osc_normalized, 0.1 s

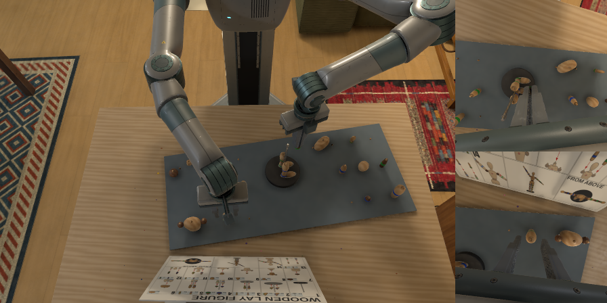R 801 -63 113, -1 0 -100, 10 -99 0, 44. L 584 159 152, 0 0 -100, -40 92 0, 4. Base. Camera 1128 7 1089, -48 -6 -88, -3 100 -6

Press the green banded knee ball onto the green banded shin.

[0.001, -0.003, -0.001, 0.000, 0.000, 0.000, 0.31, 0.027, -0.050, 0.006, 0.004, 0.001, 0.006, 1.00, 0.000, 0.000, 0.000]
